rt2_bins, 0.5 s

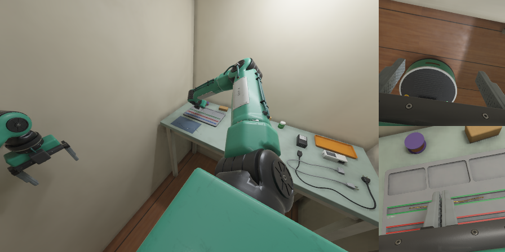R 502 -861 876, 1 -70 -72, -100 0 -1, 2. L 657 -22 971, 0 0 -100, 0 -100 0, 110. Camera 103 -75 1385, 43 -65 -63, -83 -56 0

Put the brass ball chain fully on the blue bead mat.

0 128 186 187 134 127 127 244 128 128 128 128 128 128 0
